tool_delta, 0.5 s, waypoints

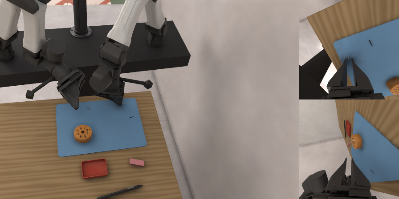R -139 860 652, 73 27 -63, -2 93 37, 14. L 14 917 734, -4 100 0, -2 0 -100, 16. Camera 1732, 11 77 63, 99 -14 0

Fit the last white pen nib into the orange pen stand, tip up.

R500500500500500500499 L500501500500500500484
